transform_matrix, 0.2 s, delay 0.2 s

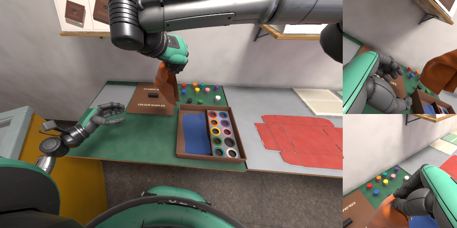R 494 75 365, 51 23 -83, 52 -85 8, 0, tips 14 41 125, 20 51 126, 3 48 125, -12 47 121, -28 49 110. L 383 260 199, 40 -89 -22, -91 -39 -11, 45, tips 15 -17 124, 21 -77 126, 4 -77 126, -13 -77 122, -28 -79 110. Base. Head 8 46. Camera 120 12 560, 62 10 -78, 14 -99 -1
right matrix: 0.692 0.516 0.505 0.494 0.467 -0.853 0.232 0.075 0.551 0.075 -0.831 0.365; gripper: 0.000; thumb: 0.014 0.041 0.125; index: 0.020 0.051 0.126; middle: 0.003 0.048 0.125; ring: -0.012 0.047 0.121; little: -0.028 0.049 0.110
left matrix: -0.008 -0.915 0.404 0.383 -0.244 -0.390 -0.888 0.260 0.970 -0.105 -0.220 0.199; gripper: 0.045; thumb: 0.015 -0.017 0.124; index: 0.021 -0.077 0.126; middle: 0.004 -0.077 0.126; ring: -0.013 -0.077 0.122; little: -0.028 -0.079 0.110
base: 0.000 0.000 0.000
head: 0.140 0.803

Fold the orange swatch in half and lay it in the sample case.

right matrix: 0.738 0.422 0.527 0.499 0.390 -0.904 0.178 0.070 0.551 0.074 -0.831 0.366; thumb: 0.017 0.063 0.117; index: 0.019 0.037 0.120; middle: 0.004 0.045 0.123
left matrix: 0.075 -0.888 0.454 0.380 -0.147 -0.460 -0.876 0.249 0.986 -0.002 -0.165 0.195; thumb: 0.015 -0.018 0.124
head: 0.141 0.803
